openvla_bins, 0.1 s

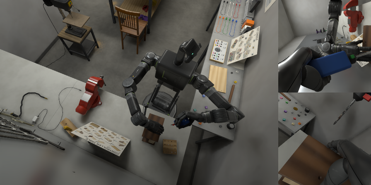R 109 247 1037, 6 36 93, 94 29 -17, 96, tips 15 -19 120, 21 112 121, 4 111 123, -12 111 119, -28 105 102. L 226 189 816, -67 72 20, 70 70 -14, 7, tips 15 -33 123, 20 -63 124, 4 -46 122, -13 -53 121, -27 -56 109. Base. Camera 1380, -1 -41 -91

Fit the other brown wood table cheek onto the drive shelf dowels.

129 130 130 129 128 128 255 128 128 128 128 128 128 128 128 128 128 128 128 128 128 128 128 128 128 128 128 128 0 128 129 129 128 128 128 128 128 128 128 128 128 128 128 128 128 128 128
